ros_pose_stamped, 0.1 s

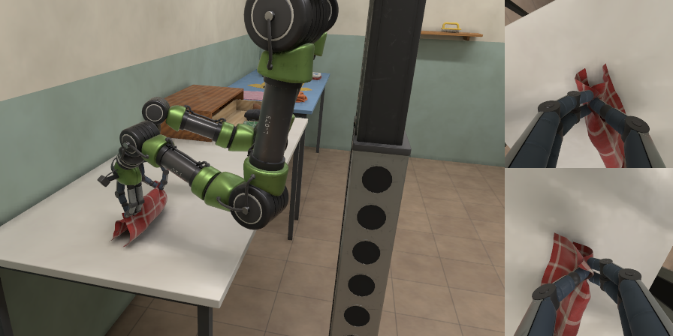R 508 -104 96, -25 -12 -96, -87 -42 28, 0, tips 0 -8 146, 12 6 147, -12 5 147. L 508 79 93, 0 1 -100, 89 -46 0, 0, tips 0 10 145, 12 -2 145, -12 -2 147. Base. Camera -42 1012 642, 21 -91 -37, -97 -23 3
right_pose: {position: {x: 0.5081, y: -0.1037, z: 0.0965}, orientation: {x: 0.838, y: -0.527, z: -0.077, w: 0.119}}
right_gripper: {position: 0.0000}
right_thumb: {thumb_x: 0.0000, thumb_y: -0.0075, thumb_z: 0.1455}
right_index: {index_x: 0.0115, index_y: 0.0060, index_z: 0.1470}
right_middle: {middle_x: -0.0115, middle_y: 0.0052, middle_z: 0.1470}
left_pose: {position: {x: 0.5079, y: 0.0788, z: 0.0934}, orientation: {x: -0.854, y: -0.520, z: -0.003, w: 0.002}}
left_gripper: {position: 0.0000}
left_thumb: {thumb_x: 0.0000, thumb_y: 0.0100, thumb_z: 0.1446}
left_index: {index_x: 0.0115, index_y: -0.0022, index_z: 0.1451}
left_middle: {middle_x: -0.0115, middle_y: -0.0016, middle_z: 0.1467}
base: {forward: 0.0000, left: 0.0000, turn_left: 0.000}

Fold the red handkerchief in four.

right_pose: {position: {x: 0.5041, y: -0.1036, z: 0.0928}, orientation: {x: 0.840, y: -0.525, z: -0.074, w: 0.114}}
right_gripper: {position: 0.0004}
right_thumb: {thumb_x: 0.0000, thumb_y: 0.0036, thumb_z: 0.1402}
right_index: {index_x: 0.0115, index_y: -0.0022, index_z: 0.1436}
right_middle: {middle_x: -0.0115, middle_y: -0.0034, middle_z: 0.1436}
left_pose: {position: {x: 0.5028, y: 0.0788, z: 0.0897}, orientation: {x: -0.856, y: -0.517, z: -0.004, w: 0.002}}
left_gripper: {position: 0.0003}
left_thumb: {thumb_x: 0.0000, thumb_y: 0.0002, thumb_z: 0.1402}
left_index: {index_x: 0.0115, index_y: 0.0032, index_z: 0.1426}
left_middle: {middle_x: -0.0115, middle_y: 0.0071, middle_z: 0.1419}
base: {forward: 0.0000, left: -0.0001, turn_left: 0.000}
